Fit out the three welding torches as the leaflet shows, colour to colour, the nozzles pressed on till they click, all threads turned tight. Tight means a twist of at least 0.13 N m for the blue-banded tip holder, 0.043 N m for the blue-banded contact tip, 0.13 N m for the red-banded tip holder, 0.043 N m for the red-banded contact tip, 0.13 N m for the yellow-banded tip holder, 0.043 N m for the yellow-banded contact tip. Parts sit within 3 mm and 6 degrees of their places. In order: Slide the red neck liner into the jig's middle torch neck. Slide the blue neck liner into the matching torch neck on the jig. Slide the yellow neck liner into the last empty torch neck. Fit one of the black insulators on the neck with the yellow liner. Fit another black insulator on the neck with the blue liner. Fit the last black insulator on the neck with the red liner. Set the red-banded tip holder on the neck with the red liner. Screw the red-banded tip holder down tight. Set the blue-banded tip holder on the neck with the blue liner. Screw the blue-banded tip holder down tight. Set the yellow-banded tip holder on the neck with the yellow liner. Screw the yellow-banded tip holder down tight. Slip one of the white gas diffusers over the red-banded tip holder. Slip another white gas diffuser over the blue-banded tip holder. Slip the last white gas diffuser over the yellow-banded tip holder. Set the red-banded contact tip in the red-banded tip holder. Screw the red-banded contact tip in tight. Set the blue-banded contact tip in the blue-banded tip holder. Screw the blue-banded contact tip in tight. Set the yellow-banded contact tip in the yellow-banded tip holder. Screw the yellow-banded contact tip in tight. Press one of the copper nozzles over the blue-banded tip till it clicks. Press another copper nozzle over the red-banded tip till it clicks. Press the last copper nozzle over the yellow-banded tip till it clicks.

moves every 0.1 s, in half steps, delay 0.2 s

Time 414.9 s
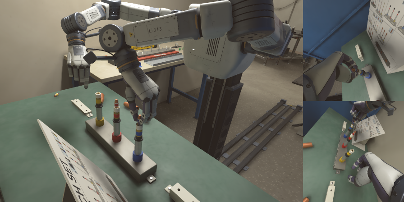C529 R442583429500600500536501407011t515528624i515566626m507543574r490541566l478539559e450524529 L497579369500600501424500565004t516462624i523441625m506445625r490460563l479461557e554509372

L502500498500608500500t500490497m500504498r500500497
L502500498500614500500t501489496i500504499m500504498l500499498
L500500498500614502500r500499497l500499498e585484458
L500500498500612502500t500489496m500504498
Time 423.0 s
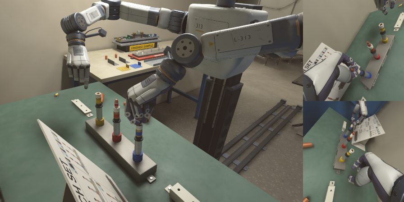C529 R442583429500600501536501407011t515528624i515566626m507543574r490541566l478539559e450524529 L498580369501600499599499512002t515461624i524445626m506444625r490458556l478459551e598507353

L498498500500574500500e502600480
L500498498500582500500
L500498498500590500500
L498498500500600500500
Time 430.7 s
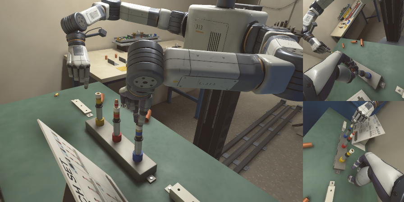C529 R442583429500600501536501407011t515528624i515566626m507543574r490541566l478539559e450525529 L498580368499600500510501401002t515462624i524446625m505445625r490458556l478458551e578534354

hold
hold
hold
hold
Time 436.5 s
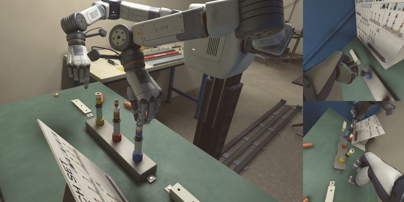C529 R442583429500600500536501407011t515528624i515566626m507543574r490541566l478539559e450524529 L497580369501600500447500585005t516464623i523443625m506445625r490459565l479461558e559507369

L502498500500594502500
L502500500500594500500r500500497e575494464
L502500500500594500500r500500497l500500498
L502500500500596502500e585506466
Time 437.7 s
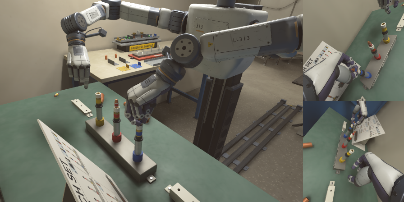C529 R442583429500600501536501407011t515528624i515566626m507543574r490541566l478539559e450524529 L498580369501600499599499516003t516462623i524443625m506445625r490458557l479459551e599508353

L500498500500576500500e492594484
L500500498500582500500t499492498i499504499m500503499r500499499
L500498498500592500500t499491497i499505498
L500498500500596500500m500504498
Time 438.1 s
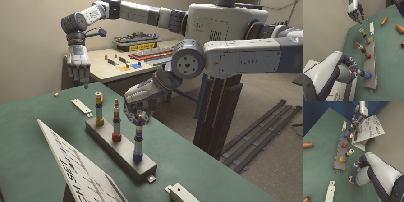C529 R442583429500600501536501407011t515528624i515566626m507543574r490541566l478539559e450524529 L498580369500600500594500466003t515463623i524444625m506446624r490458556l478458551e600522349

L500500500500596500500t499490497i498507497m500505498
L498500500500596500500t499493498i498507498
L498500500500596500500t498495498i498506498m501502499e407508530
L500500502498588500500t497493498i499507498
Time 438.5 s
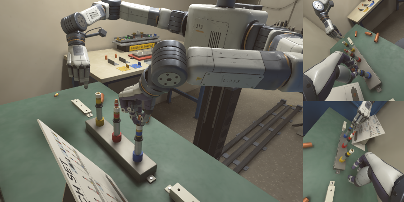C529 R442583429500600501536501407011t515528624i515566626m507543574r490541566l478539559e450524529 L497580368500600500554500416002t516462623i524444625m505446624r490457556l478458551e589531351

Re500500500 L500500502498574500500t497492497i499508497e429486531
L502498500498548498500m500499500
L502498500498522498500t498490497i498508497
Lt499492497m500498501
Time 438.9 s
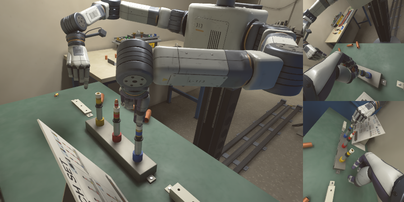C529 R442583429500600501536501407011t515528624i515566626m507543574r490541566l478539559e450524528 L497580368499600501496500400002t516463624i524443625m506449623r490457556l478458551e572532357

L504498500t499491497
L502498500500500500500t499490497m500499501
Lt500495499i499504499
Lt500501500i501500500m500500499
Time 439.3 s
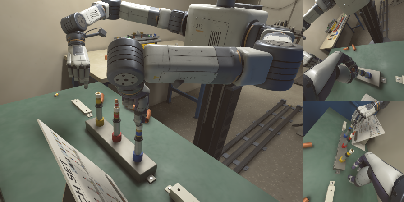C529 R442583429500600501536501407011t515528624i515566626m507543574r490541566l478539559e450524529 L497580368500600500487500401001t515462624i524443625m506449624r490457556l478458551e569531358

L504498500498488500500t500503500i500498500m500497500
L504500500498474500500t500505500i500496500m500495500
L504498500500448500500
L504498500500420500500t500501500e577498466
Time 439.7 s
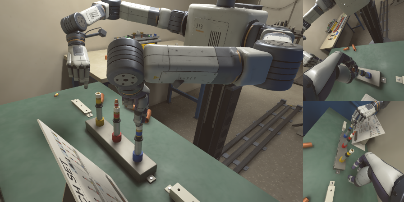C529 R442583429500600501536501407011t515528624i515566626m507543574r490541566l478539559e450524529 L497580368500600500489500401003t515464624i525442626m506449623r490457556l478458551e569531358

Re500506500 L504500500500402500500m500498500e599488464
L504500500500396502500
L502502502500396502500
L500498500500398502500e582468486
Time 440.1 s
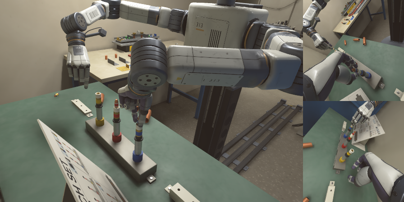C529 R442582429500600500536501407011t515528624i515566626m507543574r490541566l478539559e450523528 L497580368500600499536499407011t515467624i524439626m506444624r490457556l478458551e583530352

L502500502502404502500e562448495
L502498502502414502500
L500500502500420502500e520438508
L500500502500424502500m500501500
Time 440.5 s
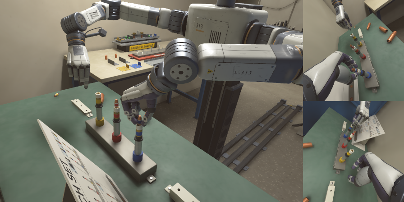C529 R442583429500600500536501407011t515528624i515566626m507543574r490541566l478539559e450524529 L498580368501600499584499445010t515466624i524438626m506443624r490457556l478458551e598524349

L500500504500426502500e502478504
L500498504500424500500e492520496
L500500502500414500500e476530496
L500500500500406500500
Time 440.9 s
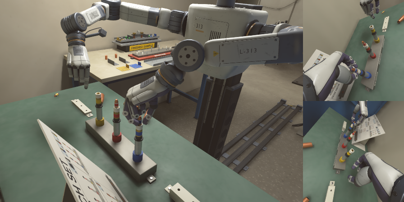C529 R442583429500600500536501407011t515528624i515566626m507543574r490541566l478539559e450524529 L498580369500600500600500504010t515466624i524438626m506443624r490457556l478458551e601515351

L498500502500414500500m500502499
L498500502498432500500
L498500502498460500500m500497500r500501502l500501501e466488509
L500500500
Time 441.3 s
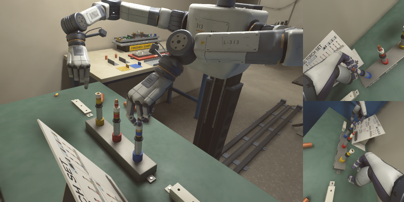C529 R442583429500600501536501407011t515528624i515566626m507543574r490541566l478539559e450524529 L498580369500600500580500560010t515466624i524438626m506444624r490457556l478458551e594518351

Lm501496501
Lt500501500r500500502l500500502
Lr500502503l500500503
Lt500502501m500499501r500503504l500501503
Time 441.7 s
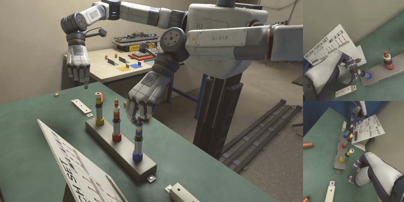C529 R442583429500600501536501407011t515528624i515566626m507543574r490541566l478539559e450524529 L498580369500600499568501573012t515466624i524438626m506441624r490458558l478459552e589516352

Lt500496501i500506500m500503501r500502507l501502506
Lm500504501
Lt500494500i500507500m500505500r500499504
L500500502500504500500t500494500i499506500m500506500
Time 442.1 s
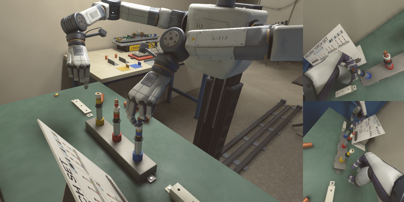C529 R442583429500600501536501407011t515528624i515566626m507543574r490541566l478539559e450524529 L498580369500600499568500573013t515467625i524439626m506440625r490461562l478461556e589516352

L500500502500510500500t500498499i499502499m500504499
L500502500500518500500t501493498i499504498m500503498r500500499
L500502500502534500500t501489496i498506497m499504497r500500497l501499498
L502500500500554500500
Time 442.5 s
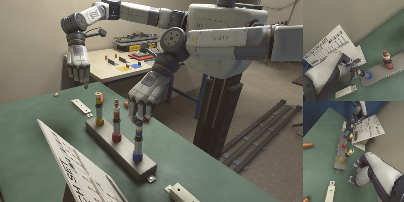C529 R442583429500600501536501407011t515528624i515566626m507543574r490541566l478539559e450524529 L498580369500600499570501571004t515463626i524444627m507444626r490460566l479461560e590516352

L502500500500572500500r500500497l501500497
L500500500500582500500r500500497l500500497e542508493
L500500498500586500500t500489496i499508497m500504498
L500498498500584500500t498491497r500500497l500500498
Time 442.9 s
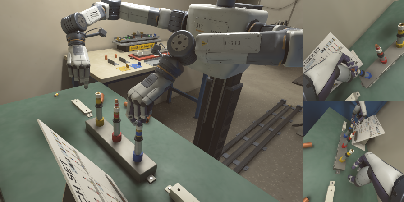C529 R442583429500600500536501407011t515528624i515566626m507543574r490541566l478539559e450524529 L498580369501600499590500543003t516462625i524444626m506445625r490460563l479461557e597519350

L500498500500582502500i499507497m501502499r500500497l500499498
L498498500500582502500t498492497i498506498l500499498e492546496
L498498500500582500500r500499497l500499498
L498498500500586500500t496491497i498507498l500499498
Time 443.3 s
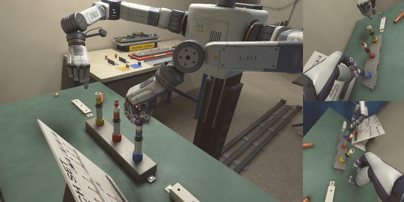C529 R442583429500600501536501407011t515528624i515566626m507543574r490541566l478539559e450524529 L498580369501600499599499486000t519461624i525444626m505447624r491460560l479460554e602522349

L498498502500590500500t494491497i498509497
L498498502500594500500t494490496i497511496r499499499
L498498504500594500500t494489496m500499500l500499499
L498498504500594500500t493490496i497511496r499499499e410506524
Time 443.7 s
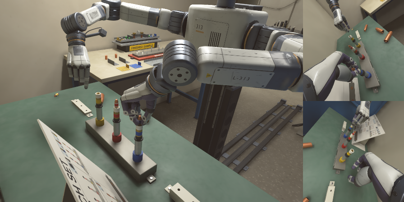C529 R442583429500600501536501407011t515528624i515566626m507543574r490541566l478539559e450525529 L498580368500600500575500433000t521460624i525443626m506449623r491459557l478459552e595531350

L498496504498594500500r500498499
Re500500502 L500496504498584500500e417488532
L500496504498568498500t495491496i498509496m500499500
L500496504498542498500
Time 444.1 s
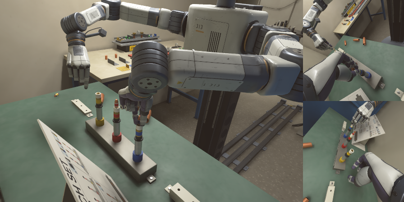C529 R442583429500600501536501407011t515528624i515566626m507543574r490541566l478539559e450524529 L497580368499600500519500402000t522458623i524443626m505451622r490458556l478458551e578534354

hold
hold
hold
L500498502500500500500
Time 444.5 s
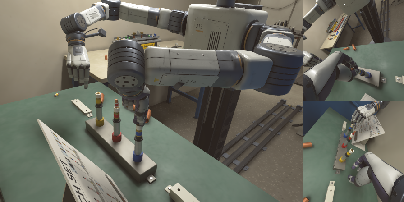C529 R442583429500600501536501407011t515528624i515566626m507543574r490541566l478539559e450525529 L497581368499600501487501401000t524457622i525443626m505453621r490457556l478458551e569533358

hold
hold
hold
Lt494493498i498509498
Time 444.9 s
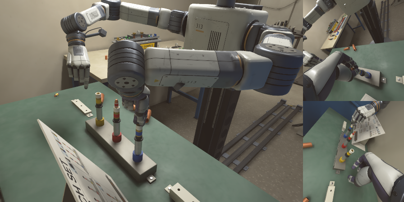C529 R442583429500600501536501407011t515528624i515566626m507543574r490541566l478539559e450525529 L497581368499600502487502401000t524456622i525443626m505453621r490457556l478458551e569534358

R494502506500506498500 Lt497497499i499504499m500499501
R486508514500514496500 Lt500501500i500499500m500499500
R472516525502528492500 Lt500503500i500497499m500497500
R463520533502540488500 Lt499504500i500495499m500495500
R453526543502552484500 Lt495511501i499491499m500485502r500502502l500501502
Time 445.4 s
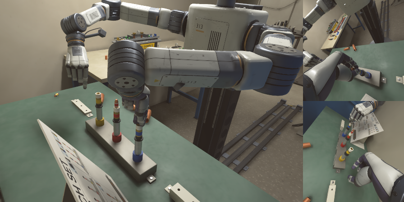C529 R441584431502600501530500405011t515528624i515566626m507543574r490541566l478539559e450525530 L497581368499600502487502401000t525457623i525442626m505453621r490457556l478458551e569533358

R447530549502558482500e509504544 Lt491514501m501482504r500501504l501502503
R443532553500562482500e511500546 Lt491513501i499496500m501481504r500502507l501502506
R443530551498562484500 Lt494505501m501492502l500501503
R443534553496562484500 Lm501500501r500500504
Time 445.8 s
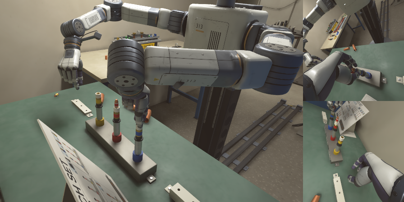C529 R431589439514599499494500400011t515528624i515566626m507543574r490541566l478539559e452526538 L497580368499600501487501401019t519469624i524434625m505437624r490458559l478460553e569533358

R443534553494562484500 Lm500503500r500500502l500500502
R443534555490562484500 Lr500500502
R445532555490562484500
R445534555488562486500 Lr500500502l500500502
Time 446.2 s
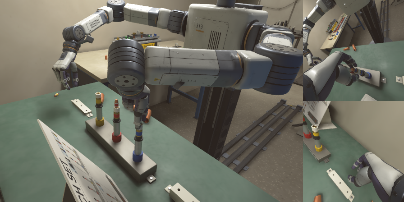C529 R421595448522597490457500410011t515528624i515566626m507543574r490541566l478539559e455528547 L497580368499600501487501401023t515472624i524434625m506434625r490459564l478460556e569533358

R445532555488562488500e515502532 Lr500501501
R447534555486562490500e515506532
R447532555484562492500e513514528 Ll501501501
R449536555484564492500e513520528
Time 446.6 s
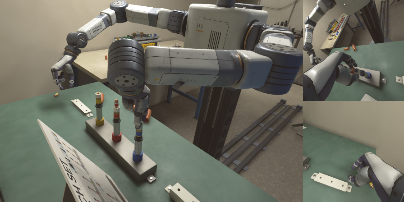C529 R409602460523592469419500441011t515528624i515566626m507543574r490541566l478539559e458530555 L497580368499600501487501401023t515472624i524434625m506434625r490460566l478460559e569533358

R449534553482562494500
R449534551482562496500 L500500500
R453534549482558498500
R461532541486550500500
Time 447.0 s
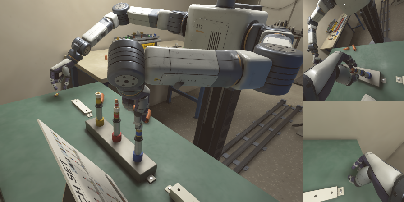C529 R398609471509587451402500480011t515528624i515566626m507543574r490541566l478539559e461533560 L497580368499600501487501401023t515472624i524434625m506434625r490460566l479461560e569534358

R471528531488538502500
R480522516494522502500
R490518508496512500500
hold
